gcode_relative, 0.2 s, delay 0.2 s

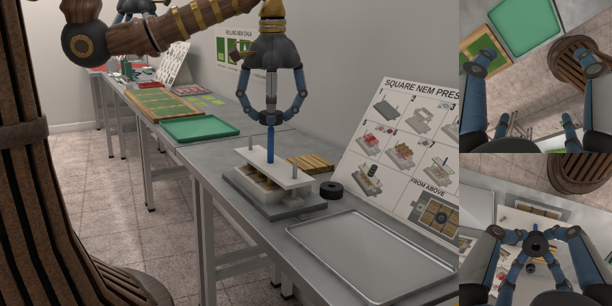R 401 -427 202, 0 0 -100, 71 70 0, 48, tips 0 -34 178, 34 0 178, 0 34 178, -34 0 178. L 425 251 325, 0 0 -100, 0 -100 0, 195, tips 0 110 179, 110 0 179, 0 -110 179, -110 0 179. Base. Camera -236 -1057 424, 59 73 -34, 77 -63 -2

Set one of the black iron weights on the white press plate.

T1 G91 G1 X0.1 Y1.1 Z-21.7 A0.0 B0.0 C0.0 S33.7
